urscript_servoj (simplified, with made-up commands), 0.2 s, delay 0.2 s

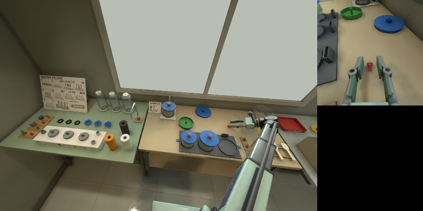R joints 39 80 174 174 57 -105 69, 722 -306 44, 23 85 -48, 97 -26 1, 30. Torso joints 605. Base. Camera 37 181 801, 73 9 -67, 13 -99 0
servoj([0.6785, 1.3933, 0.174, 0.174, 0.9895, -1.8368, 1.2000])
rq_move(176)
set_torso([0.605])
set_base([0.000, 0.000, 0.0000])

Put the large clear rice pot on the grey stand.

servoj([0.6745, 1.4896, 0.191, 0.191, 0.8302, -1.8925, 0.9504])
rq_move(163)
